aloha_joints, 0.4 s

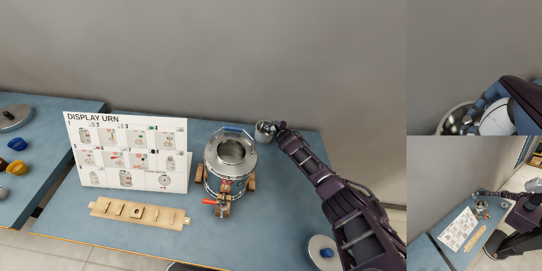R joints 45 28 -56 54 8 -23 116, 691 -196 86, 54 54 -65, 71 -71 0, 5, tips 13 25 104, 14 48 105, 5 36 60, -8 34 53, -18 33 49. Torso joints 761. Base. Camera 127 9 676, 62 10 -78, 15 -99 0
[0.780, 0.491, -0.982, 0.946, 0.133, -0.402, 2.030, 0.06, 0.013, 0.025, 0.104, 0.014, 0.048, 0.105, 0.005, 0.036, 0.060, -0.008, 0.034, 0.053, -0.018, 0.033, 0.049, 0.761, 0.000, 0.000, 0.000]

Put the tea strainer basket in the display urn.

[0.792, 0.532, -0.987, 1.037, 0.175, -0.467, 2.013, 0.00, 0.014, 0.038, 0.100, 0.015, 0.037, 0.100, 0.005, 0.037, 0.055, -0.008, 0.034, 0.050, -0.017, 0.033, 0.046, 0.761, 0.000, 0.000, 0.000]
